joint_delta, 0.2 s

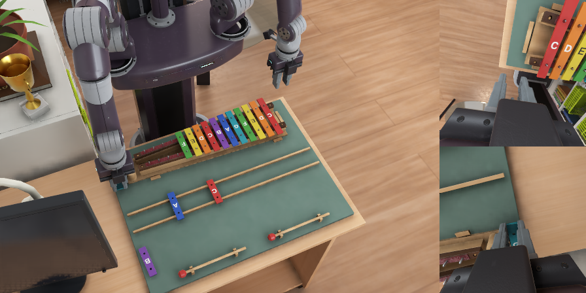R joints 17 22 36 105 -12 15 -3, 370 -296 50, 0 -6 -100, -4 -100 6, 19. L joints 26 -5 41 128 0 16 -26, 253 280 116, -1 0 -100, 0 -100 0, 25. Torso joints 651. Base. Camera 1063 -299 1189, -51 23 -83, 40 92 1

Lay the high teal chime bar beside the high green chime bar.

R456439476542534547506481 L500500500500501500499500 B500500500
